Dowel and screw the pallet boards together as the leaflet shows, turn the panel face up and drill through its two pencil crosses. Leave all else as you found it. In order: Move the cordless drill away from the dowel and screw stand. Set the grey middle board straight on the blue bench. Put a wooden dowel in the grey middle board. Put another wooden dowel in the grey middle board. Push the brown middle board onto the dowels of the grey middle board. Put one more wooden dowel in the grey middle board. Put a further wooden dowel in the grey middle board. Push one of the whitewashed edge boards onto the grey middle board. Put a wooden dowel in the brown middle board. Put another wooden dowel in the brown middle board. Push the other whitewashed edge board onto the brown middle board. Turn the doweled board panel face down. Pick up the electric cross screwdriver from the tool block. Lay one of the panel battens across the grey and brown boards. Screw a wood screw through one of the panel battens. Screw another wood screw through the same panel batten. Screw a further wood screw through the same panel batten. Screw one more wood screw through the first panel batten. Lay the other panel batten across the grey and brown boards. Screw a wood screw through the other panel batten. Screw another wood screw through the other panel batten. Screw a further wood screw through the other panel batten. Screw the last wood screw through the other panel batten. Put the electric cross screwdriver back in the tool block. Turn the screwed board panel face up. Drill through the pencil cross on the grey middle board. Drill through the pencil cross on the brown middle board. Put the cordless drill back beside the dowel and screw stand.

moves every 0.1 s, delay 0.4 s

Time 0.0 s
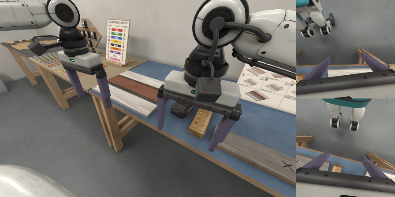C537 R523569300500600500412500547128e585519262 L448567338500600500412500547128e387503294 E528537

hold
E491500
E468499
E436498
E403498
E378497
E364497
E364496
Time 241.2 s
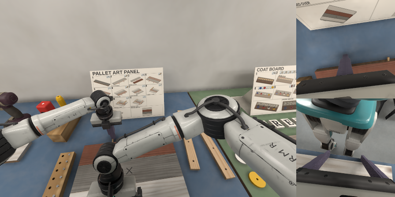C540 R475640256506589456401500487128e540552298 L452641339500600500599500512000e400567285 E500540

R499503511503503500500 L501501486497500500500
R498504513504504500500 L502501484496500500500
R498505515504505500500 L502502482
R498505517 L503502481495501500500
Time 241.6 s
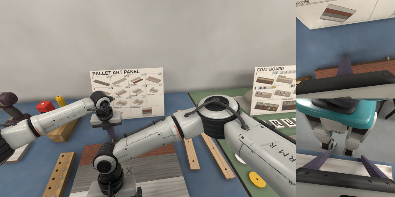C540 R475640256506589455401500487128e540552298 L452641338500600500599500513000e400568284 E500540

R498506520505506500500 L503503479494501499500
R497506521 L503503477493501499500
R497506522506507500500 L503503478
hold
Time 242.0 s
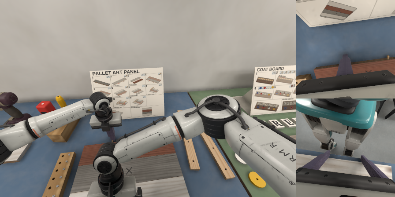C540 R475640256505589456401500488127e540552298 L452641336500600501599500513000e398568283 E500540

hold
R498505517504505499500e500495501 L504503486493501500500
R499503511503504499500 L503503494495501500500
R500502506502502499500 L502501502497501500500
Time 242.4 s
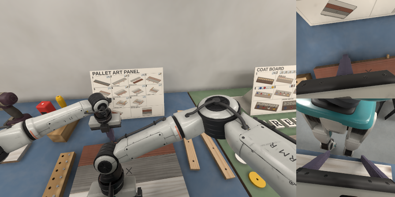C540 R475640255505589455401499488127e541552298 L452641335501600502599499513000e397568282 E500540

R500498501501500499500 L500499508499501500500
R501490499 L499488509
R500480499 L498477503499499500500
R499475502500501501500 L494475497499496500500
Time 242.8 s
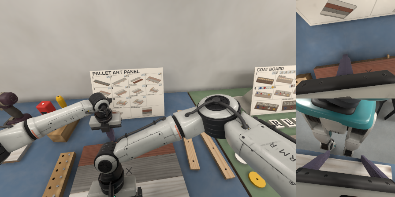C540 R475640256505589455401499487127e540552298 L452641336500600501599500513000e398568283 E500540

R499474504 L488478496500493500540
R500473501 L481483493500489500540
R501475496500500499500e500481502 L475485491500485500540
R501486495500499498500e496489500 L472486489500483499540
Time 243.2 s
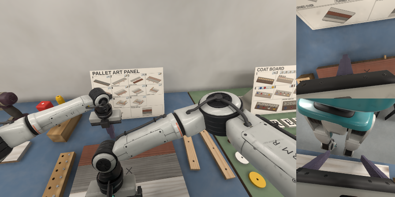C540 R475635256505589455401500487128e541549298 L452636338500600500599500513000e399566285 E500540

R500496498e496497499 L472487489500483499540
R500500500500500500500 L472488490499483500540
L472488489499483500540
L471488489499484500540
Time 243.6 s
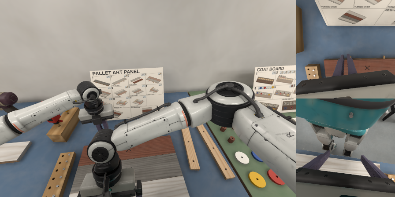C540 R475623256505589455401499488128e543542300 L444627335500600500596500529023e391562281 E500540

L470489489499484501526
L471490490499483501500
L472490490500483500500
L473490490500484500500
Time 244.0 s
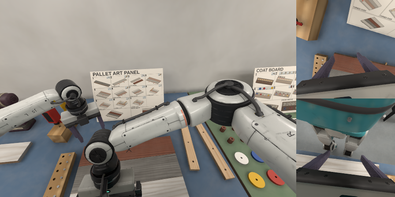C540 R475624255506589456401500487128e542542300 L431623330501600500585499553102e382560273 E500540

L474491490499484500500
L474491491499483500500
L476491491500485500500
L485495494500491500500
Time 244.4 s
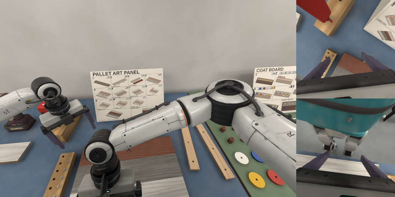C540 R475624255506589456401500487128e542542300 L418618325501600500568499573128e374556264 E500540

hold
L500500500
hold
L500500500 B499500500
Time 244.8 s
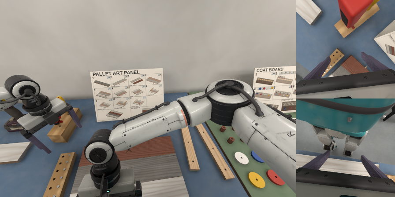C540 R475624255506589456401500487128e542542300 L407614321501600500548499588128e369552256 E500540

B494500497
B486500491
B476500484
B466501477
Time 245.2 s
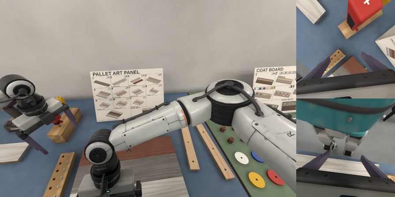C540 R475624255506589456401500487128e542542300 L405614321501600500546500589128e368552255 E500540

L501499499 B457501472
B450501467
B444502463
L500500500 B439503460
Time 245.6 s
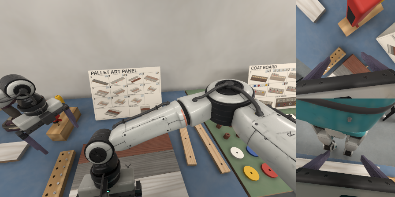C540 R475624255506589455401500487128e542542299 L406614321501600500546500589128e368552255 E500540

L500500500 B435503458
B434502456
B434502456
R501500500 B435503457
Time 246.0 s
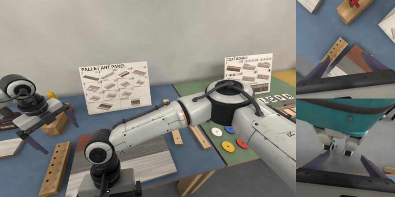C540 R475624255505589455401500487128e542542299 L406614321501600500546500589128e368552255 E500540

R500500500 B438503459
B442502462
B448502465
B455501470
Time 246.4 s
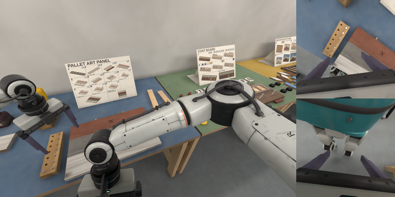C540 R475624255505589456401500487128e542542300 L406614321501600500546500589128e368552256 E500540

B463501475
L499501501 B471501481
B481500488
L499501500 B491500494
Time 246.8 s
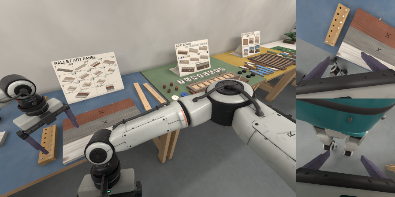C540 R475624255505589456401500487128e543542297 L406614321501600500546500589128e369552255 E500540

B498500502
B501500511
B501500521
B500500531
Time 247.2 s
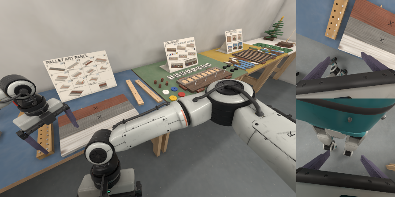C540 R475624256506590456401500487128e542542300 L406614321501600500546500589128e368552256 E500540

R499500499 L499500499 B500500541
B500500549
L499500500 B500500556
B500500562
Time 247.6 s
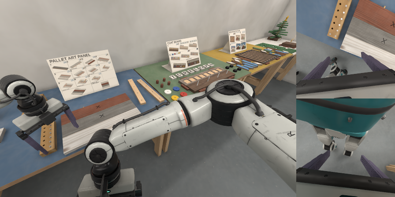C540 R475624255506589456401500487128e542542300 L406614321501600500546500589128e368552255 E500540

B500500568
L500500499 B501500573
B501500576
B501500578
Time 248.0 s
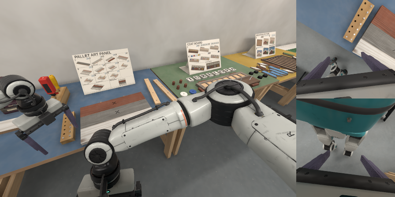C540 R475624255506589456401500487128e540542301 L405614321501600500546500589128e367552252 E500540

B501500578
L499500500 B501500577
B500500575
L500500500500499501500 B500500572
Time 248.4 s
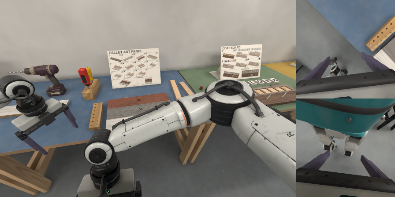C540 R475624255506589456401500487128e542542300 L405614320501600500546500589128e368551255 E500540

B501500568
B501500562
B501500555
B500500547
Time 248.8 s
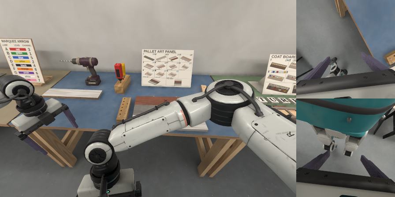C540 R475624255506589456401500487128e542542299 L405614320501600500546500589128e368551255 E500540

B500500539
L501500501 B500500530
L501500501 B500500520
B500500510
